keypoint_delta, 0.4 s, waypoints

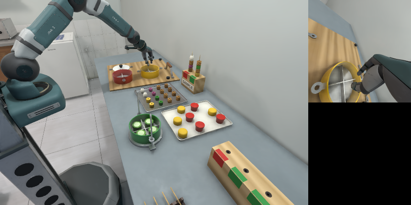R -42 430 1078, 19 98 -4, 51 -7 86, 14, tips 15 26 124, 15 67 125, 6 43 74. Base. Camera 1382, -1 58 81, 100 2 0

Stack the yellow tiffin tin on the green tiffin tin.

R498570501504501505499501498t501500500i500500500m500500500 B500500500
